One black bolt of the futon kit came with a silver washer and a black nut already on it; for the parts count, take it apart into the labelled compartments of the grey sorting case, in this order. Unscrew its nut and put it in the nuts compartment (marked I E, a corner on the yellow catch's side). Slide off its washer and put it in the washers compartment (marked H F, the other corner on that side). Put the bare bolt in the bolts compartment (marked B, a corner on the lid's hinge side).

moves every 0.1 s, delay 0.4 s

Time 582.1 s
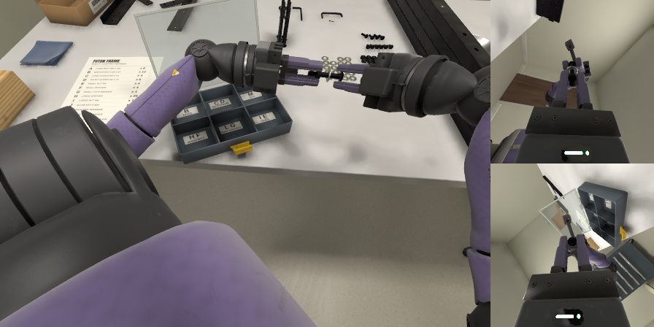C557 R539560330446543573490582444014e560559242 L532560330598500482509415551013e447570298

L499499498446501510500
L499499498446501510500
L499499498446500511500
L499499498447500511500e498483508
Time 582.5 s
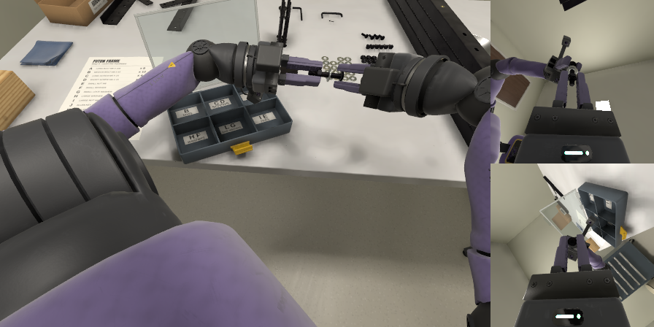C557 R539560330447543573490582444014e560559242 L532560330599500483517473595013e442563301

L499499498447500510500
L499499498452500509500
L499499498472500505500
L499499498491500502500
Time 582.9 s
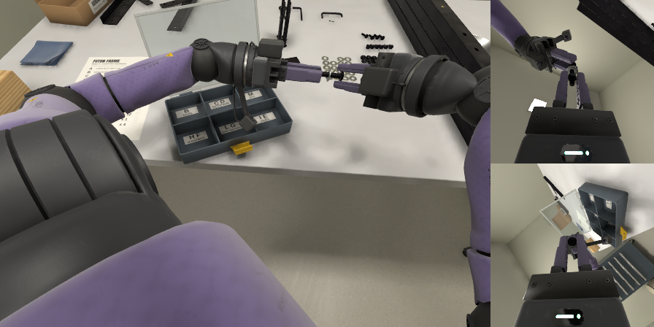C557 R539560330447543573490582444014e560559242 L532560330598501482513563577013e440555305

hold
hold
L499499498501500500510
L499499498501500500509
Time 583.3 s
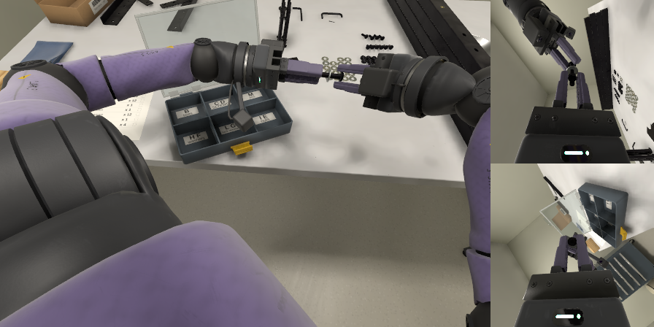C557 R539561330447543573490582444014e560559242 L532560330598500482507591540013e439550306

hold
hold
L499498497505500499500
L499498497526500495500
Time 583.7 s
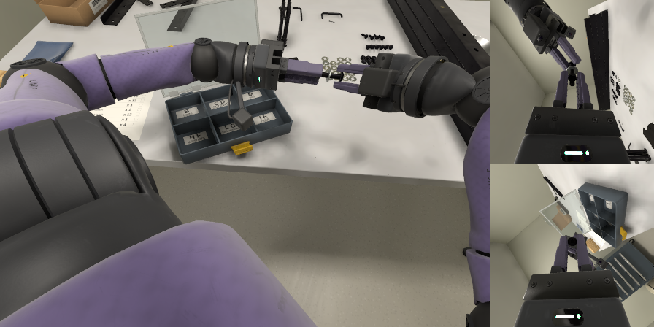C557 R539561330447543573490582444014e560559242 L532560330598501482507591540022e440550306

L499499498547500491500
L499499498555500490500
L499499498556500490500
L499499498556500490500
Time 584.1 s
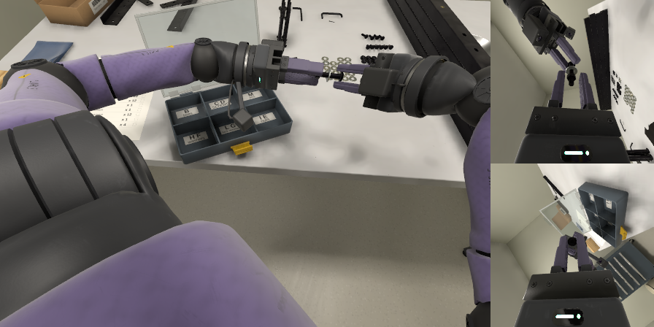C557 R539561330446543573490582444014e560559242 L532560330598501482508587548022e440552306

L499499498555500490500e510522493
L499499498555501490500
L500498498556501490500
L500499498556500489500
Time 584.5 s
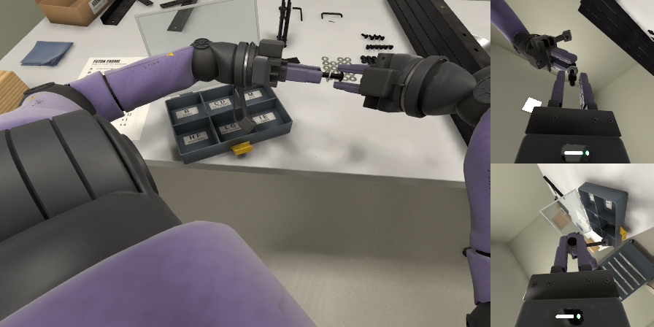C557 R539561330447543573490582444014e560559242 L532560330598501482518510598022e441560302

L499499498556500489500
L499499498556500490500
L500499498555500490500
L500499498555501490500
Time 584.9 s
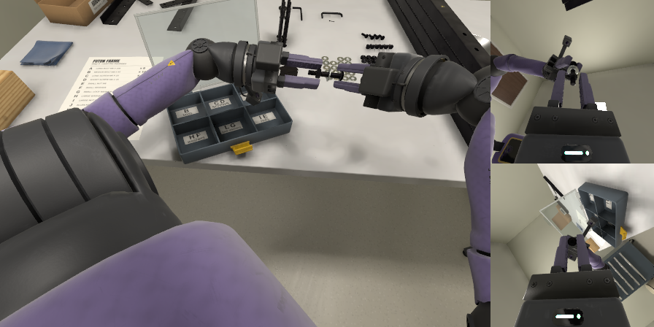C557 R539560330447543573490582444014e560559242 L532560330598501482515439578022e445568299

L500499499556501490500
L500499499556501489500
L500499498556501489500
L500499498556500489500
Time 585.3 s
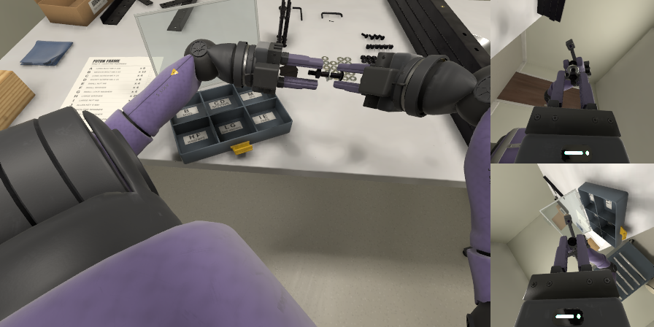C557 R539560330447543573490582444014e560559242 L532560330598501482502400504022e450574296

L500499498556500490500
L499499498556500490500e515507497
L499499498556501489500
L500499499555501490500
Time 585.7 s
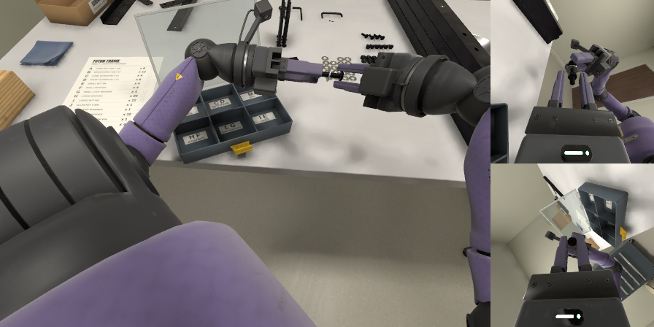C557 R539560330447543573490582444014e560559242 L532560330598501482486441420022e455578294

L500499499556501490500
L500499498556501490500
L500499498550501490500
L500499498530500494500
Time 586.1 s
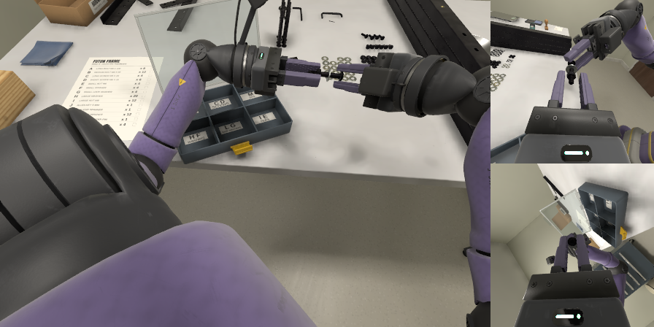C557 R539560330447543573490582444014e560559242 L532560330598501482482513402022e460581292

hold
L500499499501500500500
hold
hold
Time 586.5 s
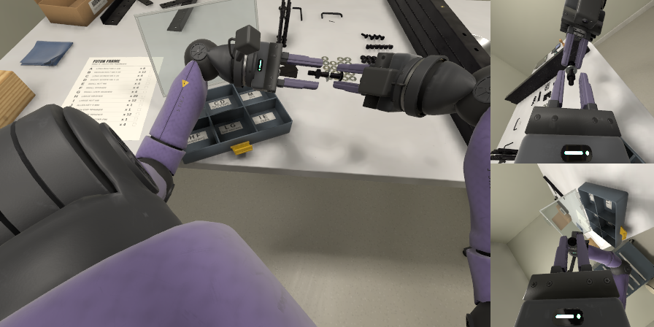C557 R539560330447543573490582444014e560559242 L532560330598501482489580442022e463582291

hold
hold
L499498498
hold
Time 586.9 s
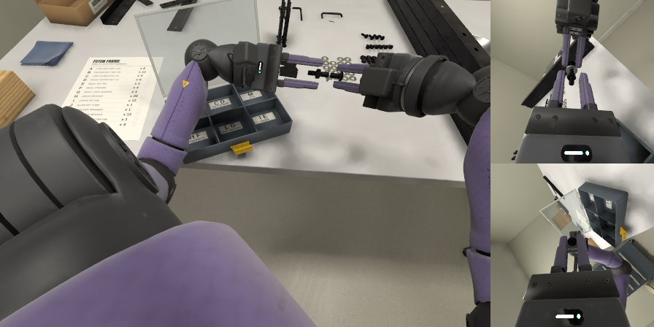C557 R539560330447543573490582444014e560559242 L532560330598501482489581442022e463582292

hold
L500499498500500500487
hold
hold
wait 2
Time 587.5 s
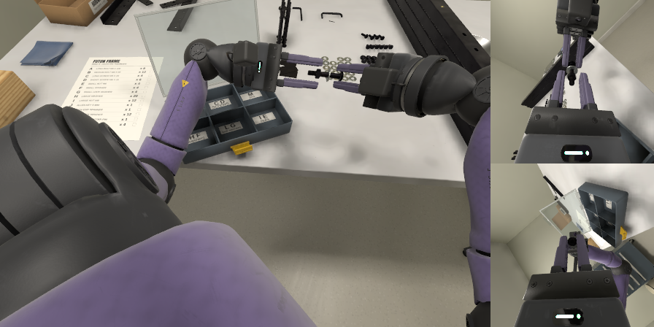C557 R539560330447543573490582444014e560559242 L532560330598501482489581442016e463582292

hold
L500499499501500500490
hold
L499499498500500500500
L499499498485500503500
L500499498462500507500
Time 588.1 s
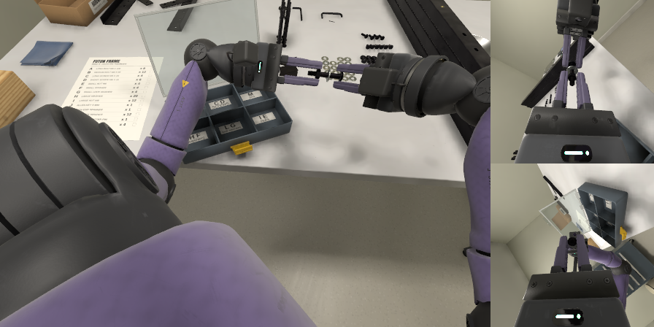C557 R539560330447543573490582444014e560559242 L532560330598501482489581442014e463582292

L500499499448499510500e496497504
L499500499444499510500
L499499498444499510500
L500499498444500511500
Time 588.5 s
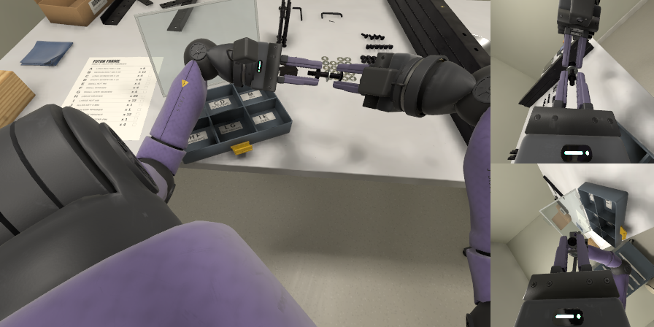C557 R539560330446543573490582444014e560559242 L532560330598501482486569429013e462581292

L500499498444500511500
L499500498444499511500
L499500498444499511500
L500499498444500510500
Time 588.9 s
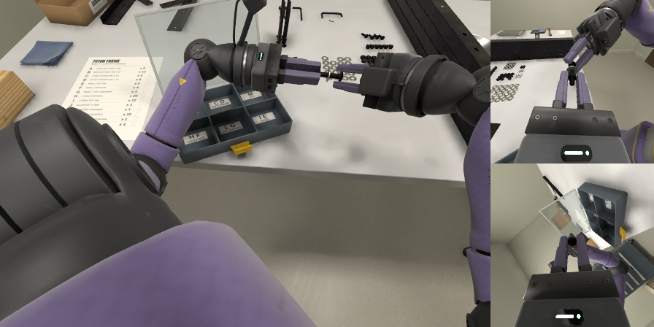C557 R539560330446543572490582444014e560559242 L532559330598501482483479404013e458580293

L500499498444500510500
L499499497444500511500e492491506
L499499497444500511500
L499499498444500511500
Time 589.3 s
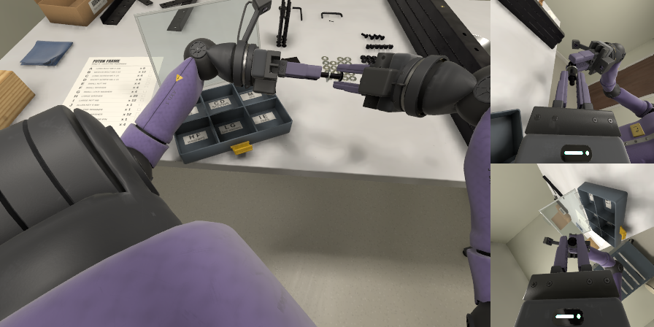C557 R539560330446543572490582444014e560559242 L531559330598501482491417445013e453576295

L499499498444500511500
L499499498444500510500
L500499498445500510500
L500499498445500511500
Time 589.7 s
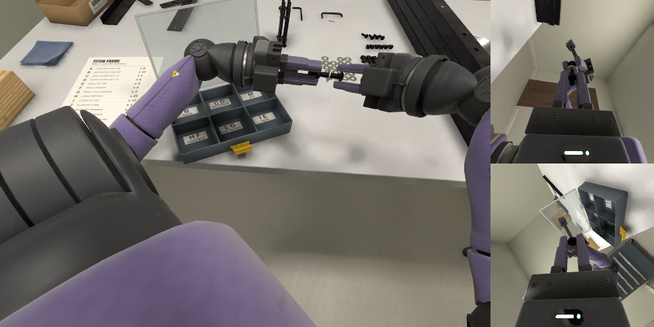C557 R539560330446543573490582444014e560559242 L531560330598501482507408538013e448572297

L499499498444500511500
L499499498444500510500
L499498498444500510500e497484509
L499498498444500511500
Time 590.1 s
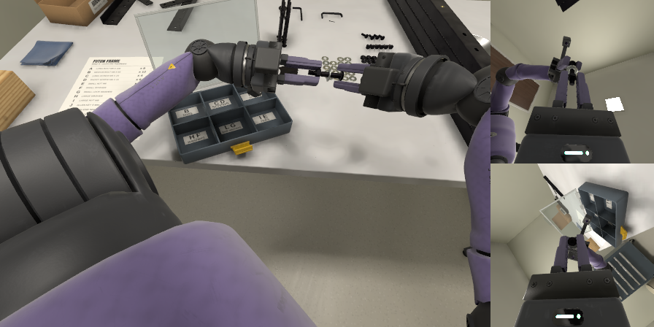C557 R539560330447543573489582444014e560559242 L532560330598500483516460590013e443564300

L499498498444500511500
L499499498444500510500
L499499498460500507500
L499499498483500503500
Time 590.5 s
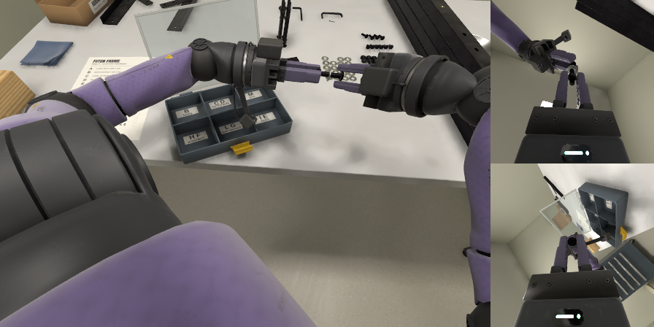C557 R539560330447543573489582444014e560559242 L532560330598501483514555582013e440556304

hold
hold
L499498498500500500510
L499498498500500500509
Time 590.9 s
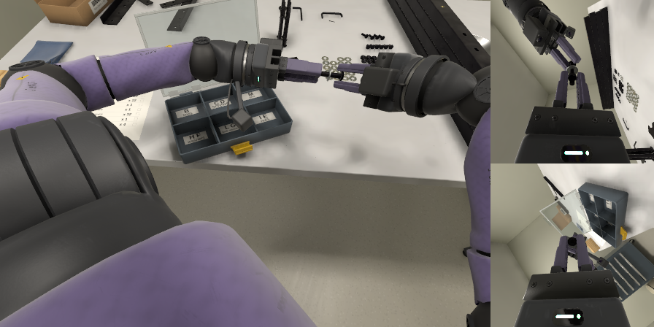C557 R539560330447543573490582444014e560559242 L532560330598501482506593537013e439550306

hold
L499499497
L499499497506500499500
L499499497527500495500
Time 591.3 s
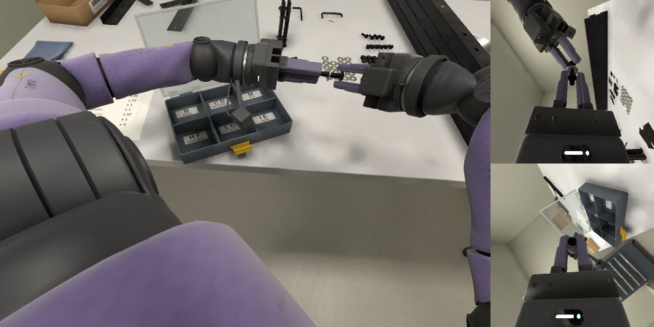C557 R539560330447543573490582444014e560559242 L532560330598501482506593537021e439550306

L499499498547500491500
L499499498554500490500e506522493
L499498498556501490500
L499498498556501490500
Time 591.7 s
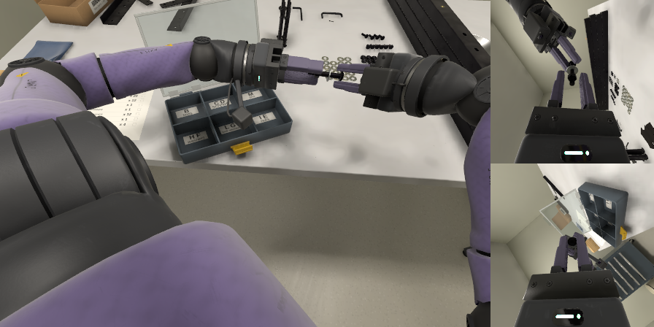C557 R539560330446543573490582444014e560559242 L532560330598501482509584553022e439552306

L499499498555500490500
L499500498556500489500
L499499498556500489500
L500499498555500490500
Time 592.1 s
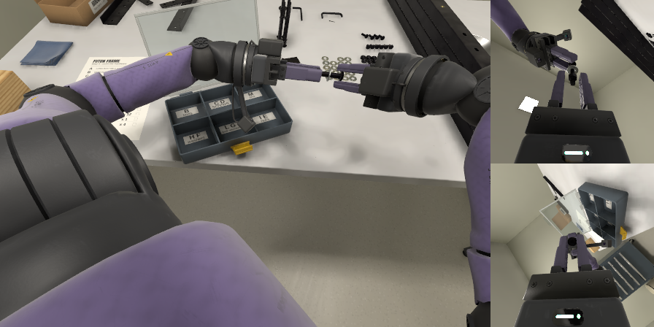C557 R539560330447543573490582444014e560559242 L532559330598501482518514597022e441560302

L500499498556500490500e515517494
L500499498556501490500
L500498498555501490500
L499499499556500489500
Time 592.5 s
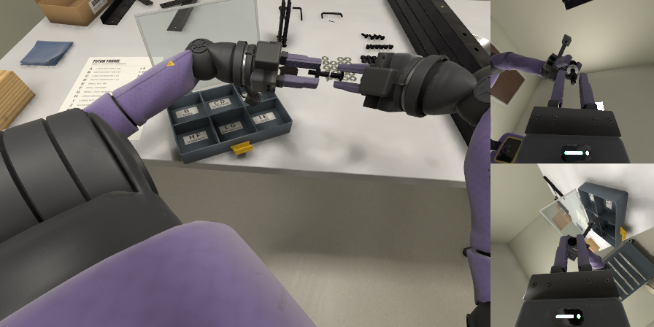C557 R539560330447543573490582444014e560559242 L531560330598501482514434573022e445568299

L499499498556500489500
L500499498556501490500
L500499498556501490500
L500499499556500489500
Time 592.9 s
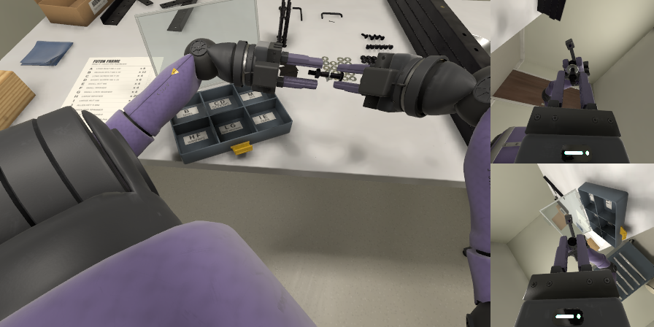C557 R539560330447543573490582444014e560559242 L531560330598501482500400497022e451574296

L500499499556500489500
L500499498556501490500
L500499498556501490500
L499499498555500490500e514506498
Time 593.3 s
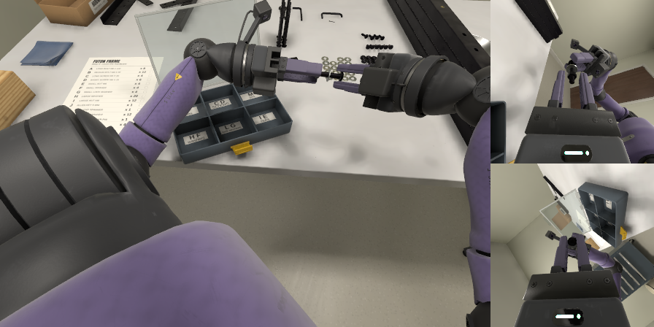C557 R539560330447543573490582444014e560559242 L531560330598501482488430430022e456578294

L499499498556500490500
L500499498556501490500
L500499499551501490500
L500499499530501494500
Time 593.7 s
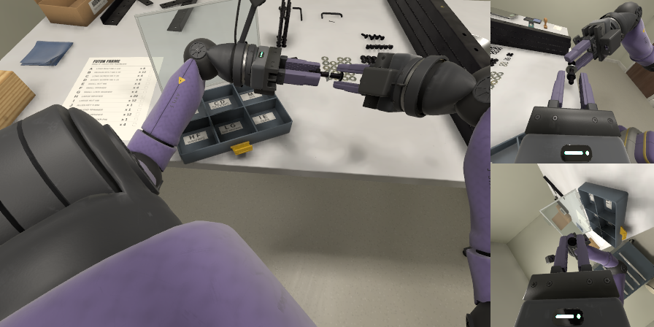C557 R539560330447543573490582444014e560559242 L531560330598501482483520404022e460581292

hold
L500499498501500500500
hold
L500499498500500500487
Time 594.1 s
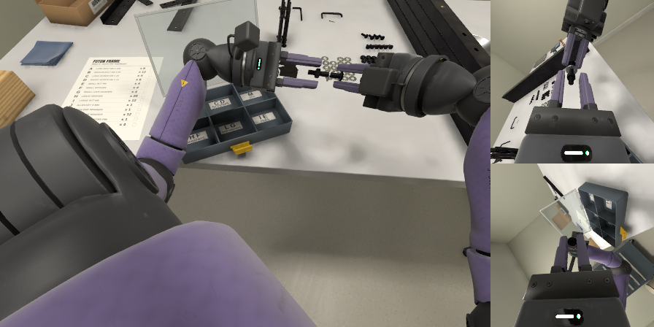C557 R539560330447543573490582444014e560559242 L531560330598501482488577437022e463582292

hold
hold
hold
hold
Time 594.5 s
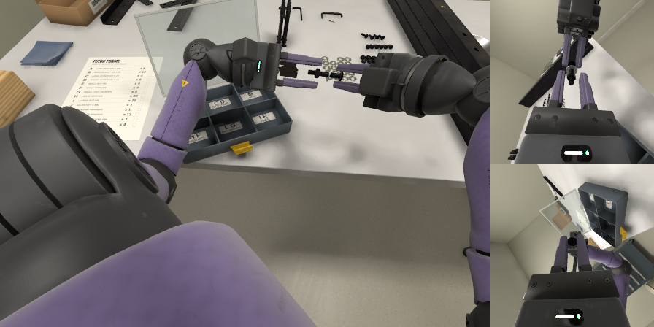C557 R539560330447543573490582444014e560559242 L531560330598501482488579440022e463582292

hold
L499499498500500500490
hold
L500499499495500501500
L500499499474500505500
L499500498453500509500
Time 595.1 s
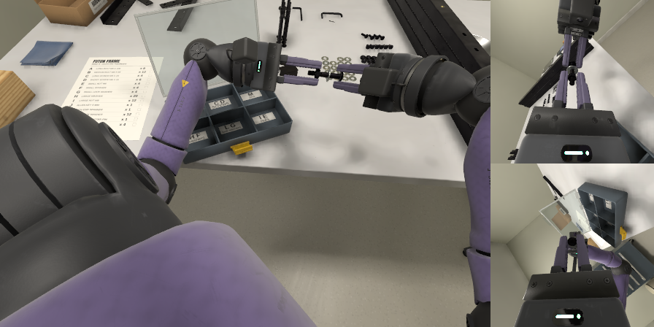C557 R539560330446543573490582444014e560559242 L531560330598501482489579440014e463582291

L499500498445499510500
L499499498444499511500e495497503
L500499498444500511500
L500500498444500510500
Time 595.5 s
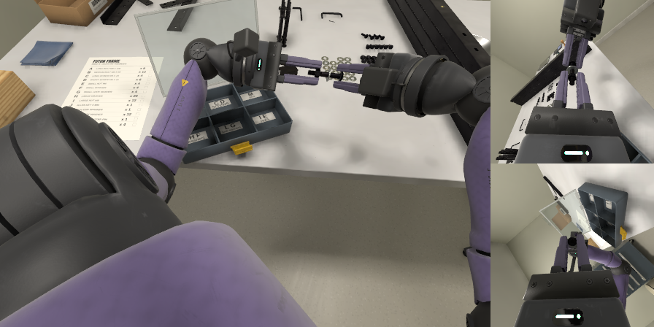C557 R539560330447543573490582444014e560559242 L531559330598501482485559421013e461581292

L499500498444499510500
L499499498444499511500
L499499498444500511500
L499499497444500510500
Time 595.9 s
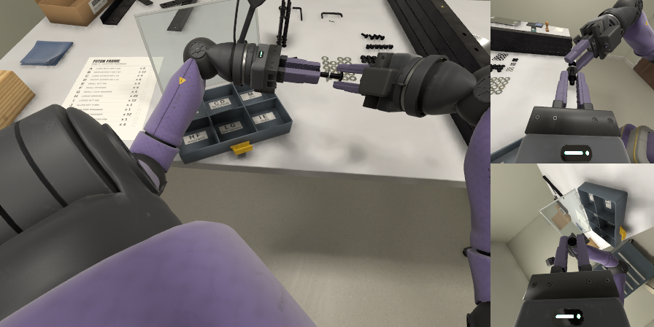C557 R539560330446544572490582444014e560559242 L531560330598501482483465408013e458580293

L499499497444500511500
L500499497444500511500
L500499498444500510500
L499499498444500510500
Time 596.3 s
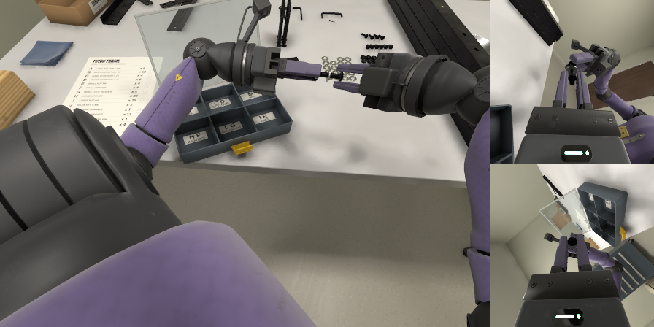C557 R539560330446543572490582444014e560559242 L531560330598500482495406467013e453576295

L499499498444500511500e492488507
L499499498444500511500
L499499498444500510500
L499499498444500510500
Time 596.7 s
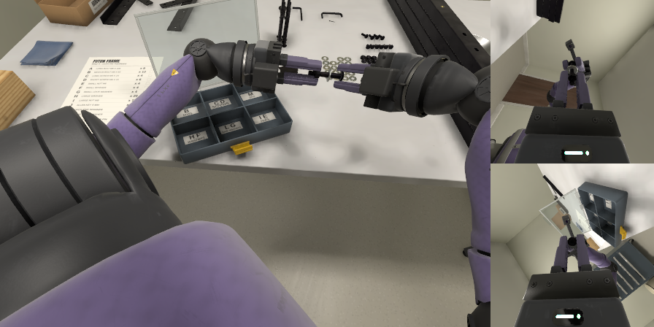C557 R539560330446543573490582444014e560559242 L531560330598501482510414550013e447571298

L499498498444500511500
L499498498444500511500
L499499498444500510500
L499499498445500510500
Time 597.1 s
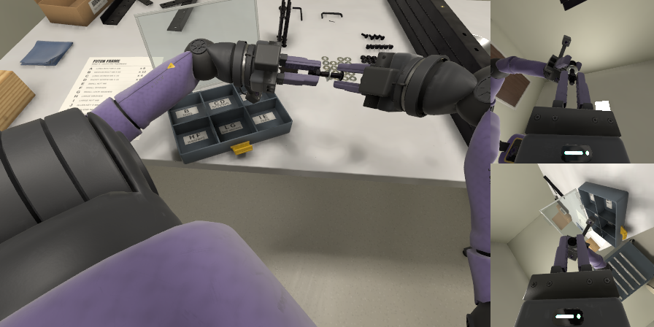C557 R539560330447543573489582444014e560559242 L531560330598500482517485597013e443564300

L499499498445500511500
L499498498450500510500
L499499498470500505500
hold
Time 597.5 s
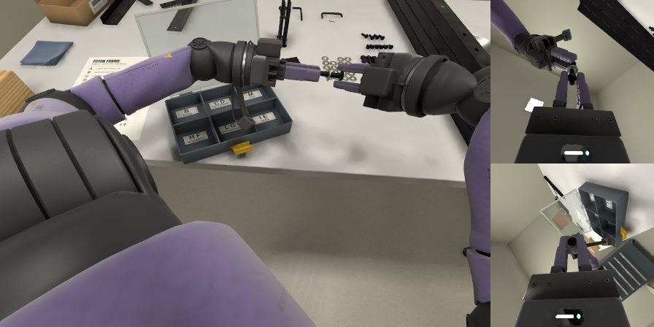C557 R539560330447543573490582444014e560559242 L531560330598501482513567573013e440555304

hold
L499498498501500500510
L499498498500500500509
hold
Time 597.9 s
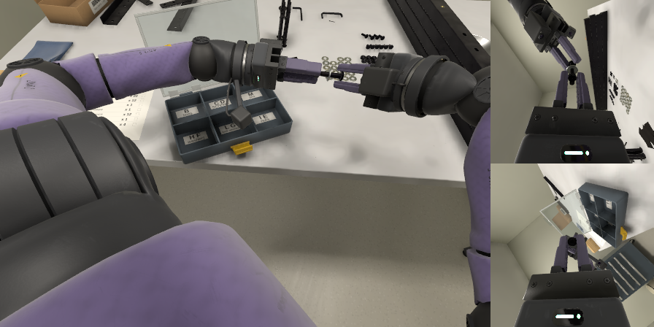C557 R539560330447543573490582444014e560559242 L531560330598500482506594534013e439550306

hold
hold
L499499497515500498500e502509498
L499499497538500493500
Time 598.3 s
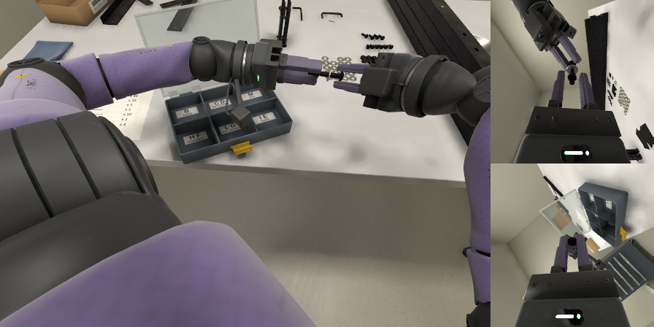C557 R539560330446543573490582444014e560559242 L531560330598500482506594534022e439550306

L499499498552500490500
L499499498556500490500
L499498498557500490500
L499499498556501490500
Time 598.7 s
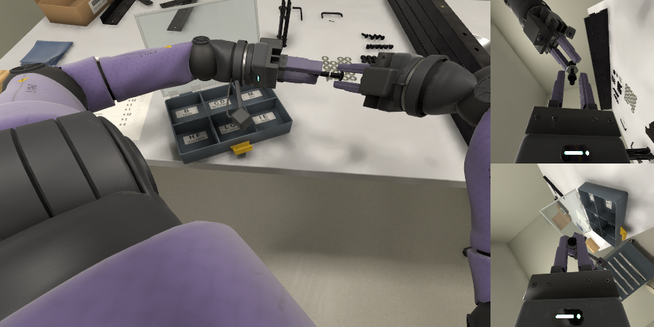C557 R539560330447543573490582444014e560559242 L531560330598501482512574566022e439554305

L499499498555501490500
L500499498555500489500
L500499498556500489500
L499499498556500490500e515518493
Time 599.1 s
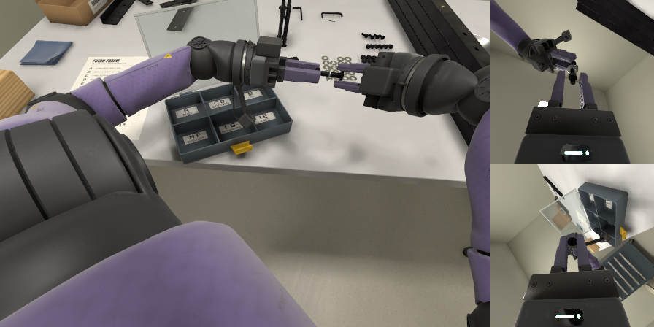C557 R539560330447543573490582444014e560559242 L531559330598501482518496598022e442561302

L499499498556500490500
L500499498556501490500
L500499498556501490500
L500499499555500489500
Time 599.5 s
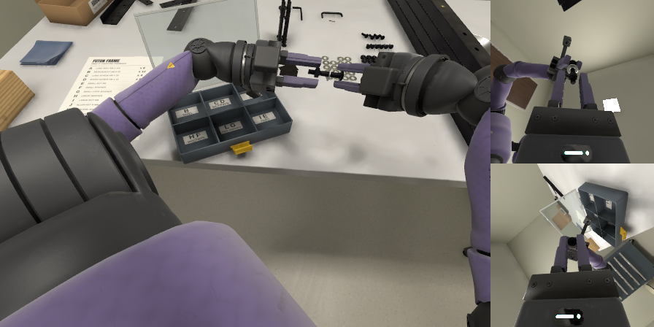C557 R539560330447543573490582444014e560559242 L531559330598501482511421560022e446569298

L500499498556500489500
L500499498556500490500
L500499498556501490500
L500499499556501490500
